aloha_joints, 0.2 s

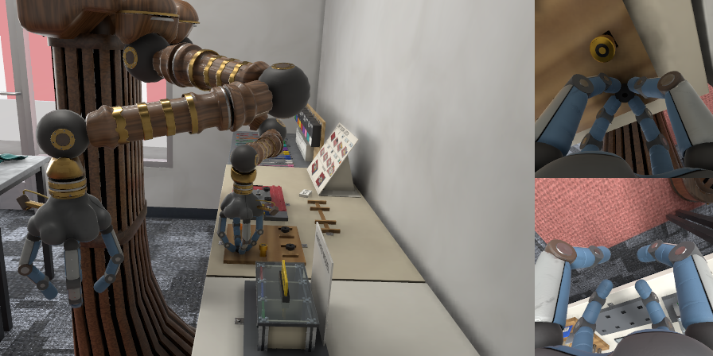R joints 37 87 103 122 100 81 0, 48 -721 198, 0 0 -100, 94 34 0, 60, tips 0 -40 179, 40 0 179, 0 40 179, -40 0 179. L joints 4 54 -101 110 -128 93 33, 341 -182 33, 0 0 -100, 26 -97 0, 23, tips 0 22 178, 19 -1 178, -1 -21 178, -23 1 178. Torso joints 462. Base. Camera 349 -1459 644, 5 96 -29, 100 -3 5
[0.065, 0.936, -1.760, 1.914, -2.227, 1.626, 0.582, 0.12, 0.000, 0.022, 0.178, 0.019, -0.001, 0.178, -0.001, -0.021, 0.178, -0.023, 0.001, 0.178, 0.646, 1.514, 1.796, 2.131, 1.744, 1.415, -0.006, 0.31, 0.000, -0.040, 0.179, 0.040, 0.000, 0.179, 0.000, 0.040, 0.179, -0.040, 0.000, 0.179, 0.462, 0.000, 0.000, 0.000]

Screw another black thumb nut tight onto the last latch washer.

[0.064, 0.946, -1.748, 1.933, -2.216, 1.644, 0.597, 0.04, 0.000, 0.010, 0.172, 0.002, 0.000, 0.169, 0.001, -0.003, 0.169, -0.006, 0.000, 0.169, 0.646, 1.514, 1.796, 2.131, 1.744, 1.415, -0.007, 0.31, 0.000, -0.039, 0.179, 0.040, 0.000, 0.179, 0.000, 0.040, 0.179, -0.040, 0.000, 0.179, 0.462, 0.000, 0.000, 0.000]
